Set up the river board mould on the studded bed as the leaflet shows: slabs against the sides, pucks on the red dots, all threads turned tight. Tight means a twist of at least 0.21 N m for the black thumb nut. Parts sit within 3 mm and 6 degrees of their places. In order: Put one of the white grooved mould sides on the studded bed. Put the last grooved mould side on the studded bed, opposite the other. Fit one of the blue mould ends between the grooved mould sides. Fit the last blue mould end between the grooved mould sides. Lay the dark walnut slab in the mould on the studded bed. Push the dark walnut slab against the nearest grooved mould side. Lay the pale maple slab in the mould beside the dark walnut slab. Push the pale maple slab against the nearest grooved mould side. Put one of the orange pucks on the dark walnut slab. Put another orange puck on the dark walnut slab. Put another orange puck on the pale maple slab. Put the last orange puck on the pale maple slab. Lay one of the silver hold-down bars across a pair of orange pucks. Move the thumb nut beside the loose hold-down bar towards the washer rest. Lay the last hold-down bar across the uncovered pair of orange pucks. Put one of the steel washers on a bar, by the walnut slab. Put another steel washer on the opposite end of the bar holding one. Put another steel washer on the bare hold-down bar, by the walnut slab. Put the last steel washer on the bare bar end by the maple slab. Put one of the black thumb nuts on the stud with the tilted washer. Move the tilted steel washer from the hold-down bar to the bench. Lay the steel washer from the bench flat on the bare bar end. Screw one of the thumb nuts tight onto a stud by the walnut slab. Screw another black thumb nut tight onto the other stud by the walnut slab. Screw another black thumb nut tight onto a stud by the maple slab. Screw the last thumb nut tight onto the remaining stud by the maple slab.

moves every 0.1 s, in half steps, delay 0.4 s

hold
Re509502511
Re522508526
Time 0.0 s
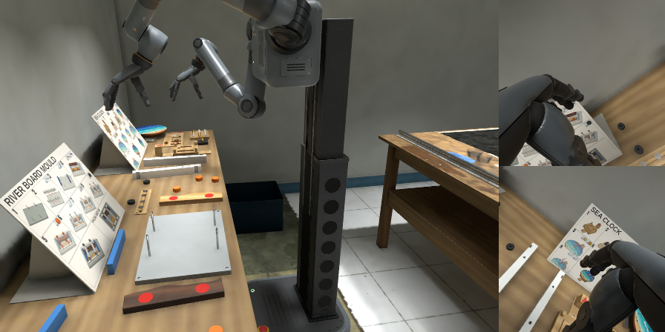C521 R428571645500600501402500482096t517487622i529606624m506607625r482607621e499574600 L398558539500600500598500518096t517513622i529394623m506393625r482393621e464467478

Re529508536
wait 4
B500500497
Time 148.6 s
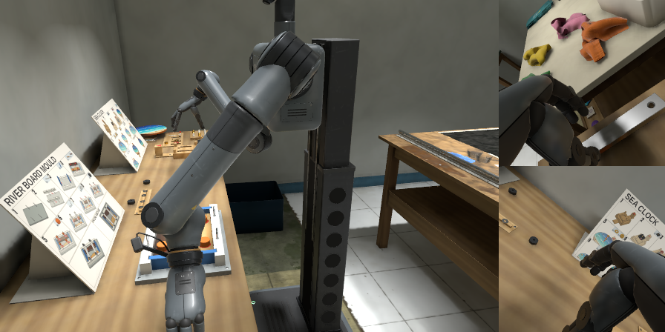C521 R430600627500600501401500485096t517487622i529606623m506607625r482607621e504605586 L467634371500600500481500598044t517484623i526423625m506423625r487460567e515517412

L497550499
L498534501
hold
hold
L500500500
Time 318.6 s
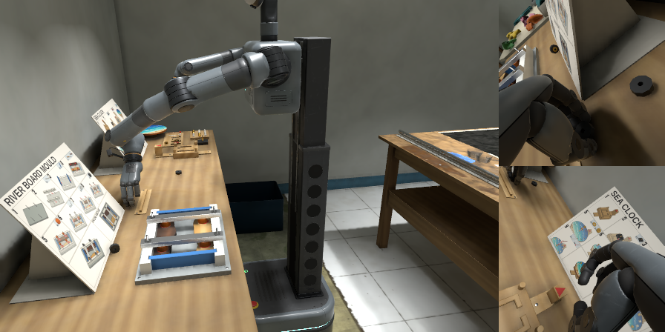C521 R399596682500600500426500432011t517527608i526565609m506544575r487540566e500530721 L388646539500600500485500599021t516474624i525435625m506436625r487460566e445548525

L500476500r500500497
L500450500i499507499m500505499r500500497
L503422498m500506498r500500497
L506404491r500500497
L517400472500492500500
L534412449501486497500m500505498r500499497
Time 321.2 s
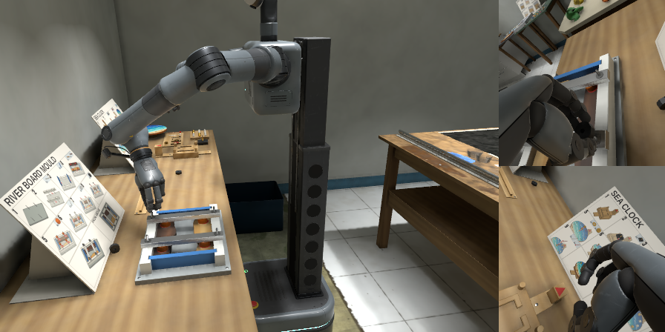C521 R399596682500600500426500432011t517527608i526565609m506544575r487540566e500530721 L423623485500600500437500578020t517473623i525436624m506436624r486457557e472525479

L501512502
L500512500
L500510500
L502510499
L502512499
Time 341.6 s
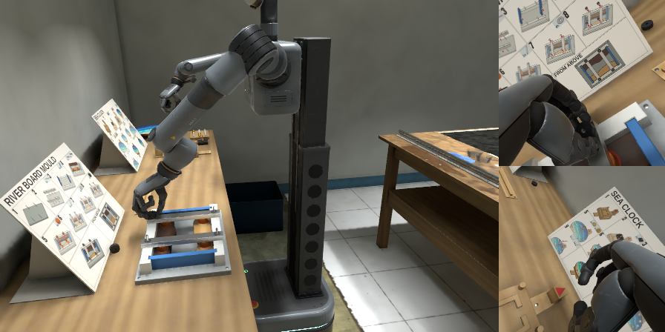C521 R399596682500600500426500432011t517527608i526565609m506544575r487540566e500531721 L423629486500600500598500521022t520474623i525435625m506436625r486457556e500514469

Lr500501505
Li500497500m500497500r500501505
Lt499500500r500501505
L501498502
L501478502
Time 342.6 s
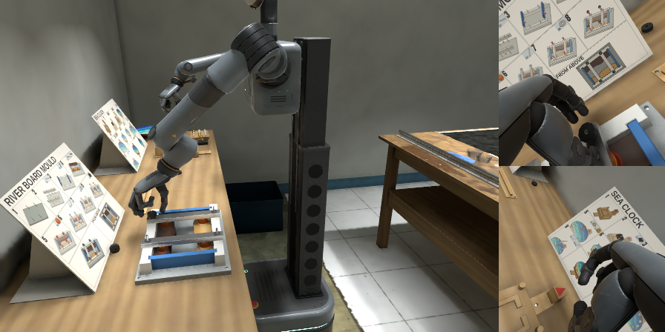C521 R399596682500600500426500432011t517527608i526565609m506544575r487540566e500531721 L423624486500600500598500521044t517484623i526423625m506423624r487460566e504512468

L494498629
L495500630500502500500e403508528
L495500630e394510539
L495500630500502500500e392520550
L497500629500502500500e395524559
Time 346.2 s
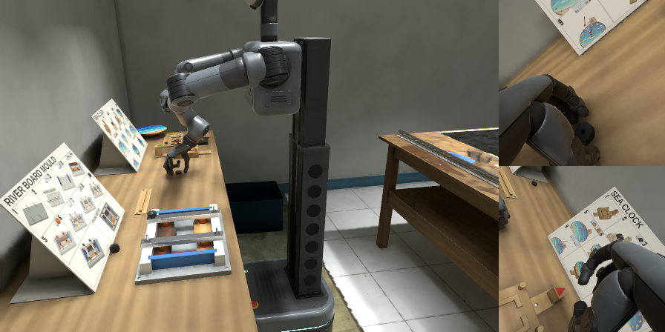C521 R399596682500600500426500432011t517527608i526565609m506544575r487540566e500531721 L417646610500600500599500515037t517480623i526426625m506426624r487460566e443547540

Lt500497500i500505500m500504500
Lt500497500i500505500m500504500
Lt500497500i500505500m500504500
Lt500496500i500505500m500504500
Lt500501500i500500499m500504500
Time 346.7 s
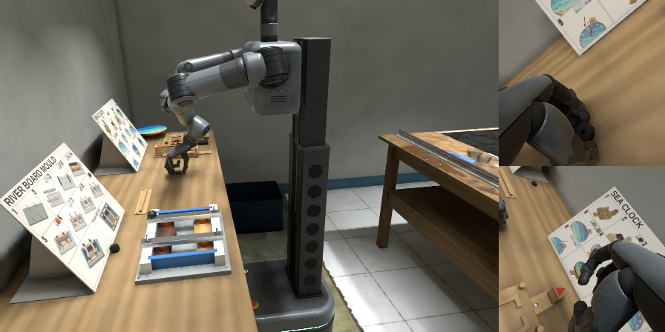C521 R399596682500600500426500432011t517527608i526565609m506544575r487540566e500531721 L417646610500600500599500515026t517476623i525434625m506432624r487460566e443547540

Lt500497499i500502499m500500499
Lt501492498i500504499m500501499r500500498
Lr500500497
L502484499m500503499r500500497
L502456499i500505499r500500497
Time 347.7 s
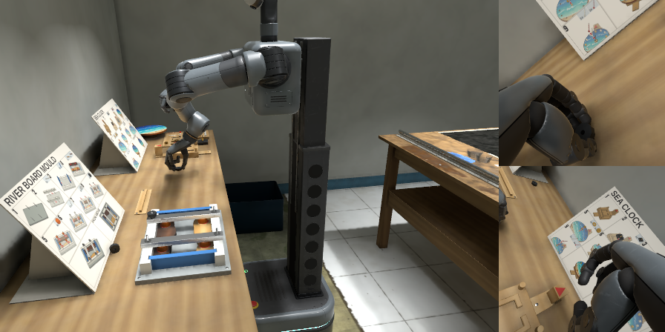C521 R399596682500600500426500432011t517527608i526565609m506544575r487540566e500531721 L417636609500600500599500515020t517473623i525438625m506436624r487460562e442542537

L506470379500450500500m500504498r500499498
L506492371499444498500
L507502376499442498500
L507502380497442499500m500504499r500499499
L506502386497442499500
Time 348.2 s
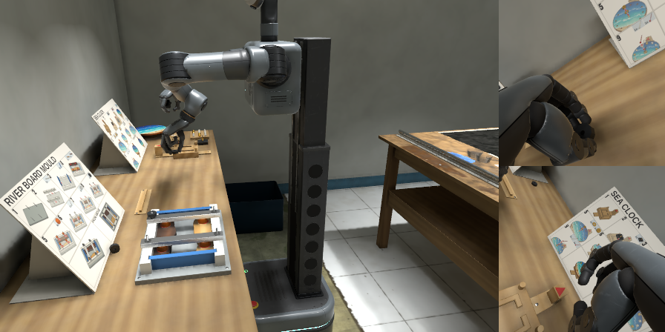C521 R399596682500600500426500432011t517527608i526565609m506544575r487540566e500531721 L419616589499600501591500542019t516473624i525438625m506436624r487459558e444528519

L507502390499440498500
L506502393500440500500
L506502393500442500500
L505502396499442498500
L507502397499442498500
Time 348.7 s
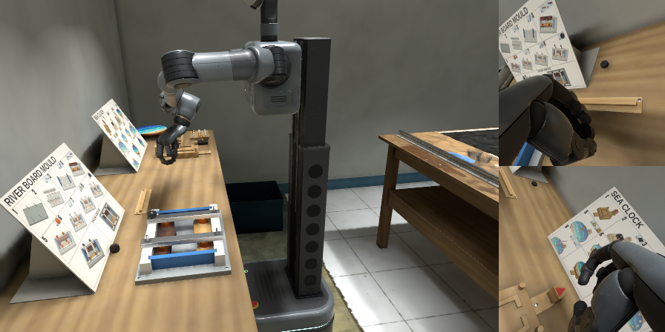C521 R399596682500600500426500432011t517527608i526565609m506544575r487540566e500531721 L421616557500600501556500583019t516473624i525438625m506436624r486458557e451528501

L506500400499444498500
L505500399499444498500
L505500399500444500500
L507500397500444500500
L505500396500444500500
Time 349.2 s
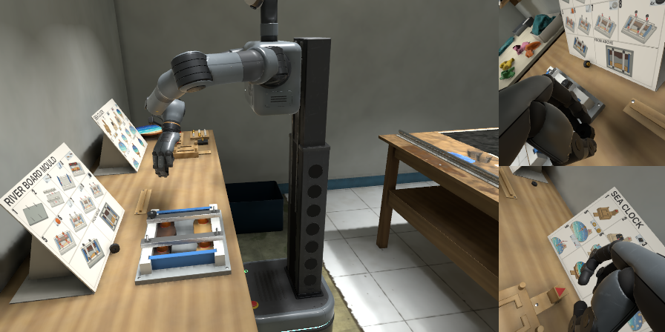C521 R399596682500600500426500432011t517527608i526565609m506544575r487540566e500531721 L423616529500600501504499600019t516473624i525438625m506436624r486458556e462528487

L504500394500444500500
L507500390499442498500
L508500385499444498500
L507500380500444500500
L506502379498446501500
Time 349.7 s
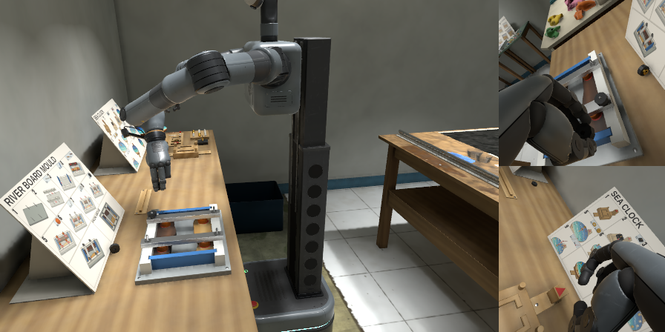C521 R399596682500600500426500432011t517527608i526565609m506544575r487540566e500531721 L424616500500600501451499587019t516473624i525438625m506436624r486458556e474527477

L506502381498452501500
L506506393500460500500
L505514410500468500500
L503524438498480501500
L502532470498492501500
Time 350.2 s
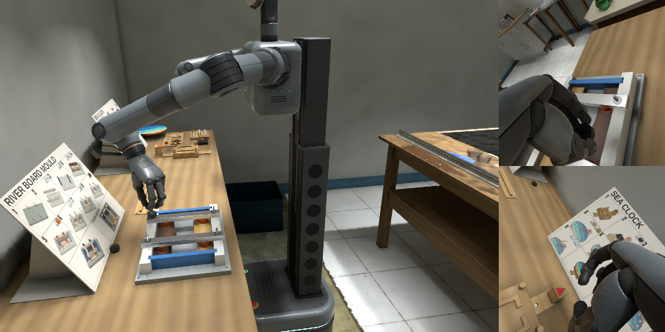C521 R399596682500600500426500432011t517527608i526565609m506544575r487540566e500531721 L427616467500600500414500551019t516473624i525438625m506436624r486458556e481529473

L501528490
L502514499
Lt502490498i500505499
hold
hold
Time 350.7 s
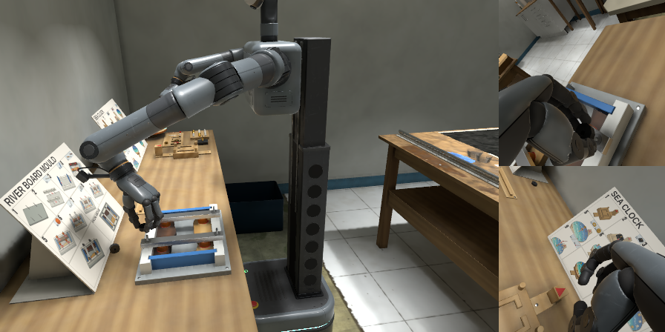C521 R399596682500600500426500432011t517527608i526565609m506544575r487540566e500531721 L428623453500600500407500536019t516473624i525438625m506436624r486458556e480534474

L501502502
L503504501
L504506499
L504508499
L503510501
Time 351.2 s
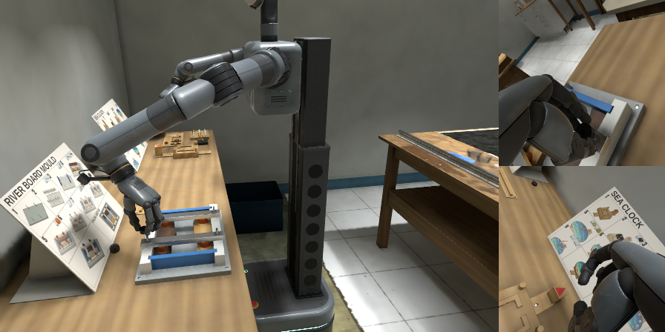C521 R399596682500600500426500432011t517527608i526565609m506544575r487540566e500531721 L428623453500600499407500537019t517473624i525438625m506436624r486458556e480534474

L501512502
L500512500
L500512500
L500512500
L500512500
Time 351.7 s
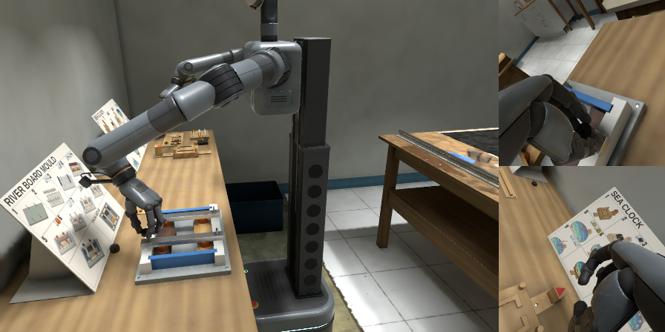C521 R399596682500600500426500432011t517527608i526565609m506544575r487540566e500531721 L428626453500600499407500537019t517473624i525438625m506436624r486458556e480535474

L500510500
L500500500
hold
hold
hold
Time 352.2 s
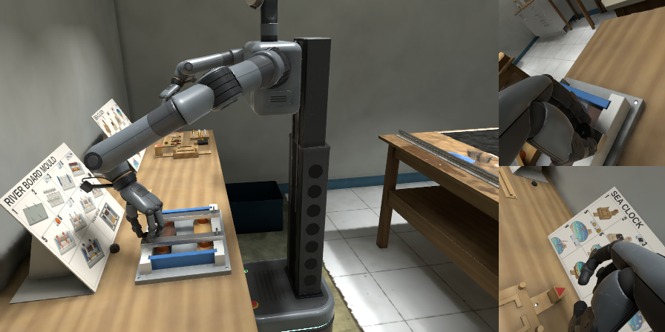C521 R399596682500600500426500432011t517527608i526565609m506544575r487540566e500531721 L428628453500600499407500537019t517473624i525438625m506436624r486458556e479537475

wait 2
L505502497t500492498i500504499m500503499
L509502496t500497499i500502499m500501499
L516504495t501500500i500499500m500499500
L518504495t501500500i500498500m500498500
L517504496t500499500i500496501m500497501
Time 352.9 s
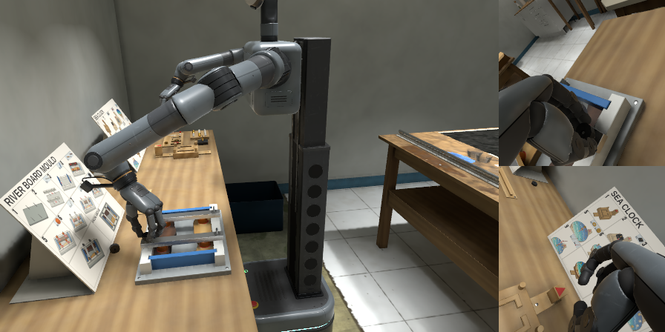C521 R399596682500600500426500432011t517527608i526565609m506544575r487540566e500531721 L428628453500600499407500537019t517473624i525438625m506436624r486458556e479537475

L512504497502498499500t499498499i500496500m500497500
R501498497 L509504496t499499499i501494500m500495500r500500501
Lt499500499i501491500m500494500r500501505
Lt499498499m500495500r500502506
R501500502 L506502501t499496499r500502507
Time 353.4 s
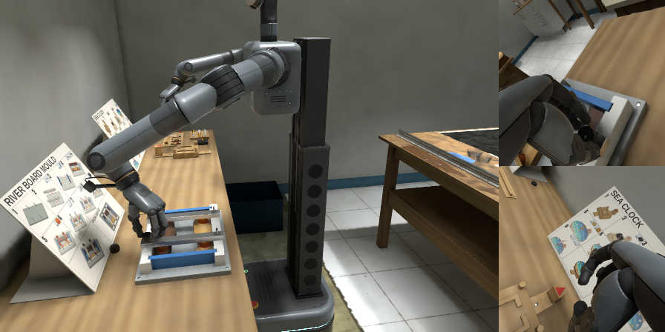C521 R399596683500600500426500433011t517527608i526565609m506544575r487540566e500531721 L430628453499600500407499537029t518481624i525436625m506434624r486458556e481536473

L510502508r500501505
L516502513t499494500
L525502512t498493500i500501500r500500502
L531500503t499492500
L531500492t500490499
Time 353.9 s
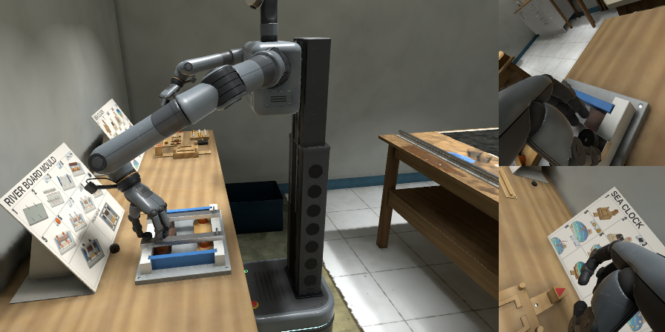C521 R399596682500600500426500432011t517527608i526565609m506544575r487540566e500531721 L431628453499600500407499536041t518485623i526426625m506427624r487460564e482536473

L527500480
L519500471t504490499
R501498497 L507500464t506492500
L492502467t507495500
L479504475t506501501
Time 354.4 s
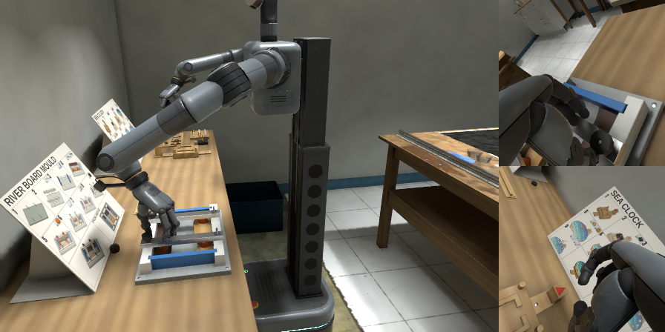C521 R399596683500600500426500432011t517527608i526565609m506544575r487540566e500531721 L437629455500600500407499536040t513484623i526427625m506427624r487460567e487534471

L473500489t501504501
R499502503 L471498503t499506501
L474498512
L478500522498502501500t497507501
R501500502 L487500528t496508501
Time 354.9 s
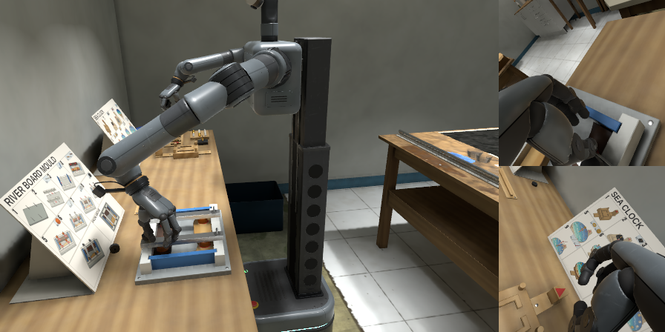C521 R399596682500600500426500432011t517527608i526565609m506544575r487540566e500531721 L437629447500600500407500536030t519474623i526427625m506427624r487460567e485535472

L495500532t494508500
L508500533t492508500
L519500528t491503499
R502498499 L529498515t494499499
R501498497 L530500502t497497500
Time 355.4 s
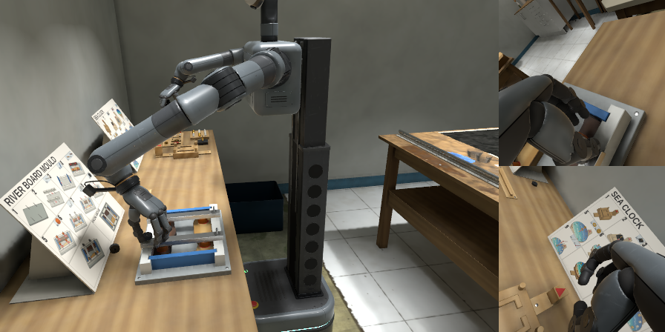C521 R399596682500600500426500432011t517527608i526565609m506544575r487540566e500531721 L431629450499600499407500536034t523478624i526427625m506427624r487460567e481536473

L525502491t502496500
R498500497 L521502481t504494500
R499500498 L516500473t505493500
L508500466500498500500t507492500
L496500464t509492500
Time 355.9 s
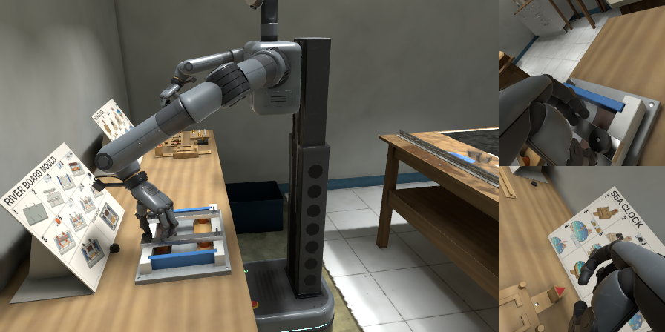C521 R399596683500600500426500433011t517527608i526565609m506544575r487540566e500531721 L436629455500600499407500537041t512485623i526427625m506427624r487460567e486534471

L479502468t510496501
R498500497 L468504488t505500501
L468500502t503502501
L476498514t498503500
R503500505 L481498522t496505500
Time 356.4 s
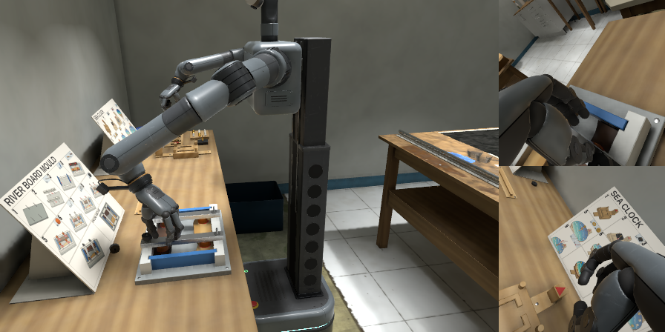C521 R399596682500600500426500432011t517527608i526565609m506544575r487540566e500531721 L439628448499600500407499537032t517476623i526427625m506427624r487460567e486535471

L488498525t495506500
L495500529t493507500
L505500533t491507500
L516498532t490504500
R502500503 L529498519t492499499
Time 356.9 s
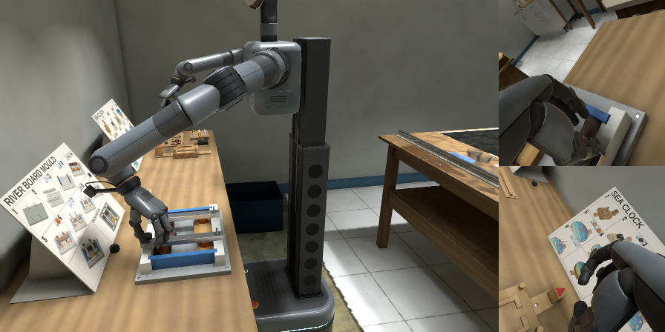C521 R399596682500600500426500432011t517527608i526565609m506544575r487540566e500531721 L432629449500600499407500536031t522475623i526427625m506427624r487460567e482537473

R502498499 L533500502t495497499
L527502490t501496500
L521502481t504495500
L514500474t505495500
L507500467t507493500
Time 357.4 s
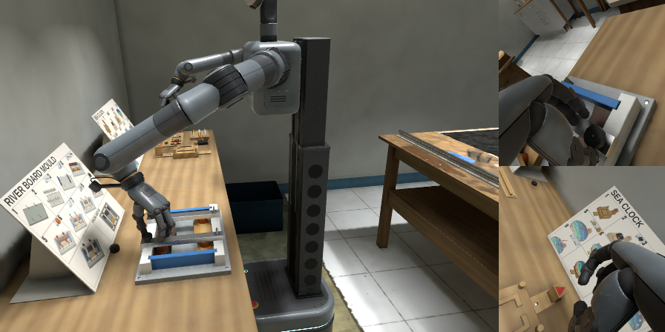C521 R399596683500600499426500433011t517527608i526565609m506544575r487540566e500531721 L435629455499600499407500536040t513484623i526427625m506427624r487460567e485535472

L494500466t510493501
R498498494 L479502468t511497501
R497500495 L468504485t508501501
L468502502t502503500
R501502504 L474498515t498504500
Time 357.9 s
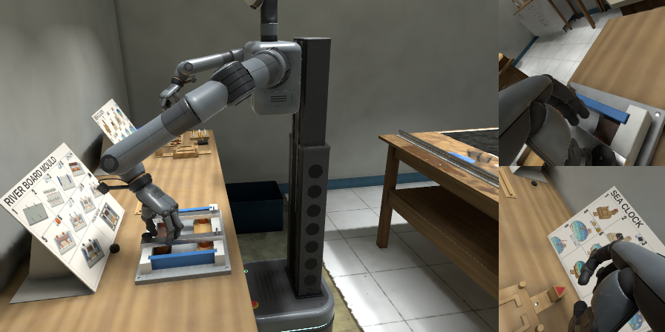C521 R399596683500600499426500432011t517527608i526565609m506544575r487540566e500531721 L439629450500600500407500537033t512477622i526427625m506427624r487460567e487534471

L482496519t496503500
R504498502 L489498524t495504500
L497500528t494505500
R500500500 L508500531t492505500
L520498530t490502500
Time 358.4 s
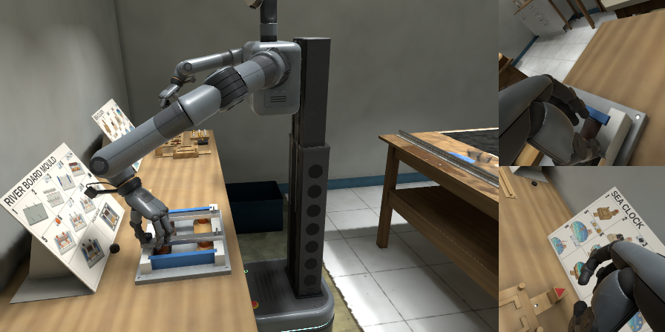C521 R399596682500600500426500432011t517527608i526565609m506544575r487540566e500531721 L432629448500600500407500536032t522476623i526427625m506427624r487460567e482537473

R502500503 L527498518t492497500
L531500503t495495500
L528502491t499495500
L524502482t501494500
L516500473t504495500
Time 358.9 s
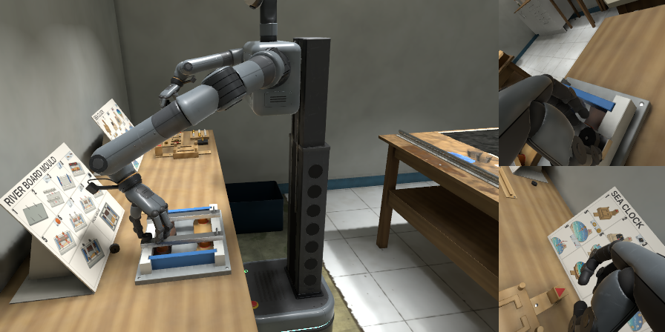C521 R399596683500600500426500433011t517527608i526565609m506544575r487540566e500531721 L433629455499600500407499536041t515485624i526427625m506427624r487460567e484536472

L506500470t505495500
L492500469t507496500
L476502475t508500500
L470502487t507503500
L467502500t505505500
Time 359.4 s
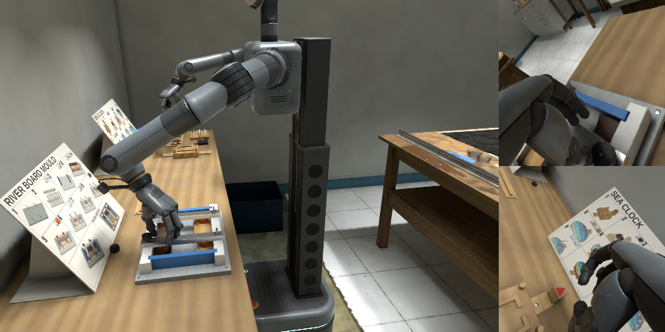C521 R399596683500600500426500432011t517527608i526565609m506544575r487540566e500531721 L439629451500600500407500537034t510479623i526427625m506427624r487460567e488534470

L473500513t502506500
R501500504 L478498522t499507501
R502500503 L486498526t497507501
L495500529t495506501
R499500498 L509500528t494505501
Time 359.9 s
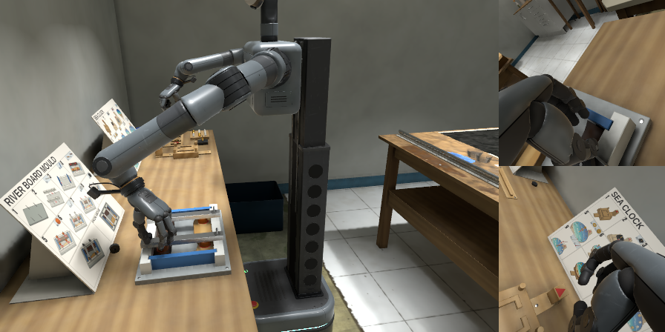C521 R399596682500600500426500432011t517527608i526565609m506544575r487540566e500531721 L434629447500600500407500536030t521474622i526427625m506427624r487460567e483537473

R500500500 L518500524t493501500
L524500515t494498500
L529500505t496495499
L528500491t498494499
R499500498 L526502481t500493499
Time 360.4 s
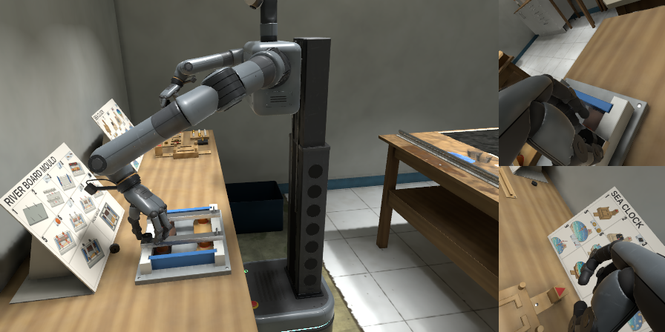C521 R399596682500600500426500433011t517527608i526565609m506544575r487540566e500531721 L432629453499600500407499536042t519486624i526427625m506427624r487460567e483536473

L517502472t503491499
L508500466t505491500
R501498497 L494500466t508493500
R501498497 L478502474t509498501
L469502489t505501501
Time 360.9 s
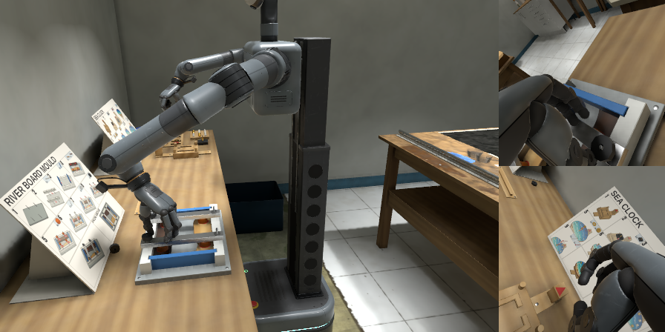C521 R399596683500600500426500433011t517527608i526565609m506544575r487540566e500531721 L438629453499600500407499537040t510484623i526427625m506427624r487460567e488534471

L468500502t503503501
R501502504 L473498513t500504501
L478498522t499506501
L489500527t497507501
L497500528t495508500
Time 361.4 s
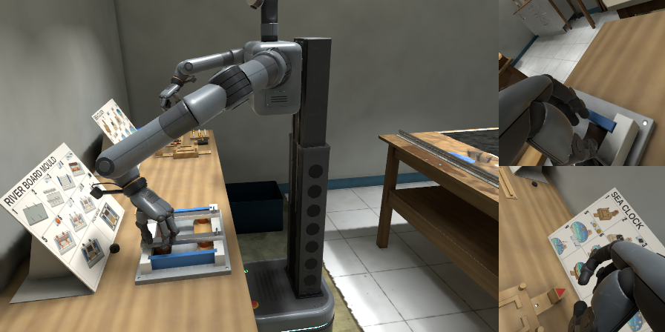C521 R399596682500600500426500432011t517527608i526565609m506544575r487540566e500531721 L435629447500600500407500536030t520474623i526427625m506427624r487460567e484537472

L500500522t493507500e494490502
L503500512t492504500e498492501
R501500502 L505498504t492500499
Lt494498499
Lt497497499
